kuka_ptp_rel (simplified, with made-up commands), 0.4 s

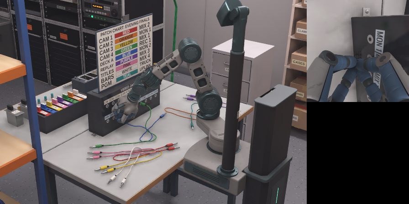R joints 28 -72 14 122 24 16 77, 601 118 942, 56 -1 -83, 58 -71 39, 6, tips 0 -16 156, 9 0 153, 0 9 153, -16 0 156. Torso joints 581. Base. Camera -863 1605 2016, 58 -69 -43, -77 -64 0

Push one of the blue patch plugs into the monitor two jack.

PTP_REL {A1 -0.13, A2 0.87, A3 0.75, A4 -1.07, A5 -0.33, A6 0.09, A7 -0.64}
GRIP(0.0)
